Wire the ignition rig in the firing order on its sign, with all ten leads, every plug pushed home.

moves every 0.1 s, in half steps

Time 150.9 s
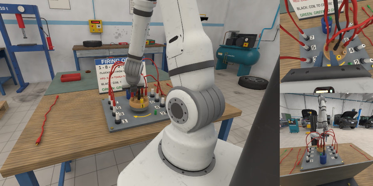C524 R491578438492577563598494520021e516449366

R509502492490466488500
R517504493489466486510
R521504494491468483500
R526506498491468483500
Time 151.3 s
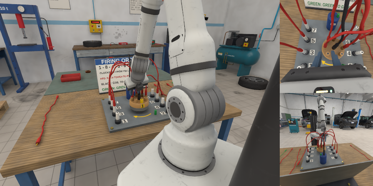C524 R495579436486583554589486544031e520448366

R530506499491468481500
R537504502491468481500
R541500505493470481500
R547496512492470479500
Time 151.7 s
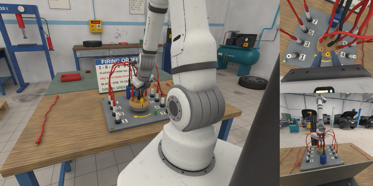C524 R503580437487588546573477564031e525448366

R552494520494470479500
R555490525494470479500
R558486531495468481500
R559484535495468481500
